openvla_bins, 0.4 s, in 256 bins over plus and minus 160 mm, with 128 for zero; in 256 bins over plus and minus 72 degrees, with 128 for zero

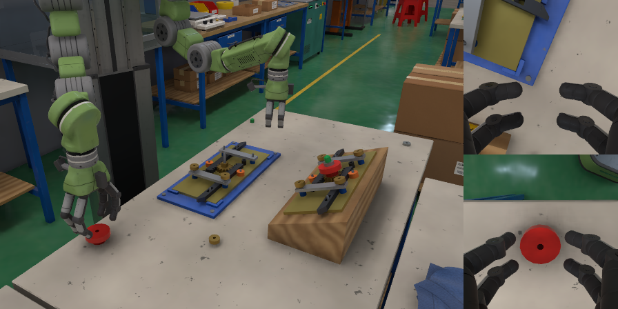R -305 148 910, 0 89 45, 48 -40 78, 55, tips 18 -35 147, 18 35 147, -18 36 147, -18 -36 147. L 136 -93 1285, 0 89 45, 15 -45 88, 36, tips 19 26 131, 18 -26 130, -18 -26 130, -18 26 131. Base. Camera 598, 0 -89 -45

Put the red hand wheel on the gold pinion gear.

129 138 132 128 127 128 111 128 128 128 128 128 128 128 128 128 128 128 128 128 128 128 128 128 128 72 128 128 128 128 128 128 128 128 128 128 128 128 128 128 128
